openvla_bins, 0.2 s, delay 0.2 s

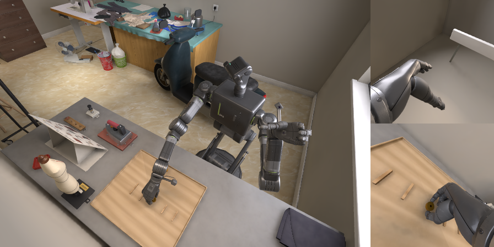R -180 432 1040, -3 67 74, -53 61 -58, 16, tips 15 25 124, 15 69 126, 6 43 74, -10 40 66, -22 39 59. L 301 15 575, -78 -1 -62, -62 -2 78, 96, tips 15 12 123, 21 -106 124, 4 -106 125, -13 -107 122, -28 -104 102. Base. Camera 1088, 3 -67 -74

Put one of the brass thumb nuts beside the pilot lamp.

128 128 128 128 128 128 22 128 128 127 128 128 127 128 128 128 128 128 128 128 128 128 128 128 128 128 128 128 255 128 128 128 128 128 128 128 128 128 128 128 128 128 128 128 128 128 128
